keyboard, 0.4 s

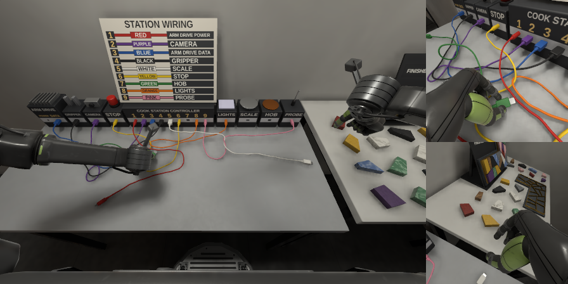R 423 390 381, -3 94 34, 100 0 8, 16, tips 15 25 124, 15 68 125, 6 44 74, -10 40 66, -21 39 59. L -257 572 384, 21 90 37, 91 -5 -41, 3, tips 16 -34 124, 16 -61 126, 6 -44 70, -10 -41 62, -21 -40 56. Base. Head 0 51. Camera 1414, 0 78 62, 100 0 0

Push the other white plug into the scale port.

L> r3 s1 k6 l14 z6 thumb 0 3 0 index 0 -4 0
